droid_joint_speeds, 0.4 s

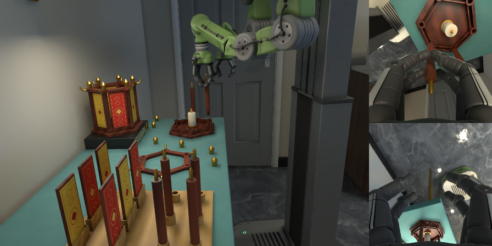R joints 80 -15 74 49 127 138 -108, 152 -616 191, 0 0 -100, -90 43 0, 51, tips 18 -33 147, 18 33 147, -18 32 146, -18 -32 146. L joints -58 -4 68 48 129 142 -29, 311 -206 223, -4 -8 -100, 84 -54 1, 0, tips 18 6 146, 18 -7 146, -18 -16 146, -18 17 147. Torso joints 820. Base. Camera 422 1071 455, 0 -95 -31, -100 2 -6

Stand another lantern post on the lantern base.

[0.00, -0.01, 0.00, 0.00, 0.00, 0.00, 0.00, 0.60, 0.000, 0.000, 0.000, 0.000, 0.000, 0.000, 0.000, 0.000, 0.000, 0.000, 0.000, 0.000, -0.09, 0.22, -0.29, -0.05, 0.17, -0.23, 0.09, 1.00, 0.000, 0.000, 0.000, 0.000, 0.000, 0.000, 0.000, 0.000, 0.000, 0.000, 0.000, 0.000, 0.000, 0.000, 0.000, 0.000]
